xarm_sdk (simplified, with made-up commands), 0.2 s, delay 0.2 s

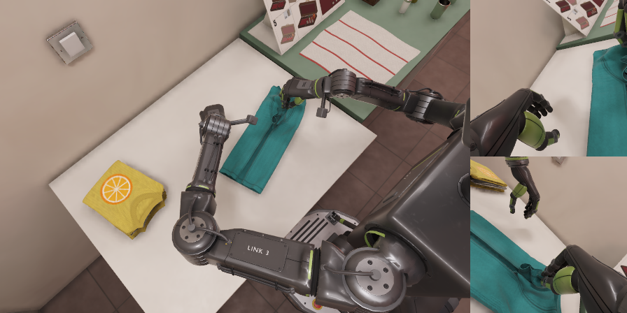R 509 -115 88, 21 9 -97, 90 38 23, 0, tips 15 39 125, 21 51 126, 4 49 126, -13 47 122, -27 49 109. L 599 105 88, 5 -4 -100, -87 50 -7, 36, tips 15 -22 124, 21 -72 125, 4 -72 125, -13 -73 121, -28 -75 109. Base. Camera 168 379 942, 34 -25 -91, -67 -74 -4
right.set_servo_cartesian([508.8, -115.3, 88.1, 166.7, -0.3, 112.9])
right.set_gripper_position(0)
right.move_thumb(15.3, 38.9, 125.5)
right.move_index(20.7, 50.9, 125.8)
right.move_middle(4.3, 48.7, 126.1)
right.move_ring(-12.6, 46.9, 122.0)
right.move_little(-27.2, 49.0, 109.3)
left.set_servo_cartesian([599.4, 105.3, 88.4, -176.1, -0.6, -119.9])
left.set_gripper_position(315)
left.move_thumb(15.2, -21.6, 124.4)
left.move_index(21.0, -72.1, 125.3)
left.move_middle(3.8, -72.4, 125.4)
left.move_ring(-12.6, -72.7, 121.3)
left.move_little(-27.7, -74.6, 109.4)
base.move(0.0, 0.0, 0.0)

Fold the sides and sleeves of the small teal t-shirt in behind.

right.set_servo_cartesian([485.6, -142.8, 67.7, 158.7, -0.4, 116.2])
right.move_thumb(16.5, 56.2, 119.5)
right.move_index(19.9, 41.7, 122.7)
right.move_middle(4.7, 44.8, 124.1)
right.move_ring(-12.5, 47.3, 121.9)
right.move_little(-27.1, 49.6, 109.3)
left.set_servo_cartesian([599.1, 104.9, 88.6, -176.1, -0.6, -119.9])
left.set_gripper_position(314)
left.move_thumb(15.3, -21.8, 124.4)
left.move_index(21.0, -71.7, 125.4)
left.move_middle(3.9, -71.7, 125.4)
left.move_ring(-12.5, -72.8, 121.3)
left.move_little(-27.6, -74.0, 109.4)
base.move(-0.1, 0.0, 0.0)
